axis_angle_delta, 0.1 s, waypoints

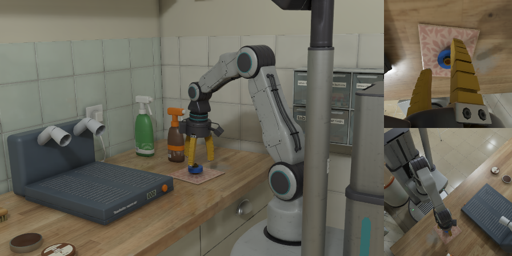R 455 -116 56, 11 -3 -99, 23 -97 6, 75. Camera -348 1066 492, 56 -80 -22, -82 -56 -2

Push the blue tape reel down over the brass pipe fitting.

position: -0.5 0.2 1.6; rotation: -0.25 -0.97 0.00 4.1; gripper: 8.0
